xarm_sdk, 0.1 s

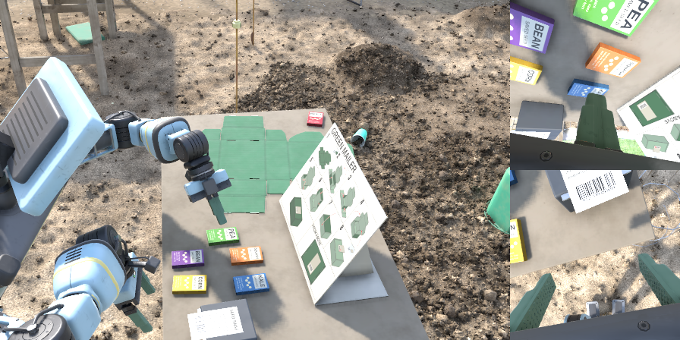R 434 -50 920, 37 9 -93, 16 -99 -4, 96. L 558 270 914, 42 -41 -81, 86 48 20, 0. Base. Camera 729 -950 1948, -6 81 -58, 100 8 1
right.set_servo_cartesian([433.6, -50.3, 919.7, -177.8, -22.2, 8.1])
right.set_gripper_position(742)
left.set_servo_cartesian([557.5, 269.8, 914.0, 166.1, 33.3, 111.4])
left.set_gripper_position(0)
base.move(0.0, 0.0, 0.0)

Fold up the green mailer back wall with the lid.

right.set_servo_cartesian([433.5, -50.1, 919.7, -177.8, -22.2, 8.1])
left.set_servo_cartesian([557.4, 270.0, 913.9, 166.1, 33.3, 111.4])
base.move(-0.8, 21.7, -0.1)
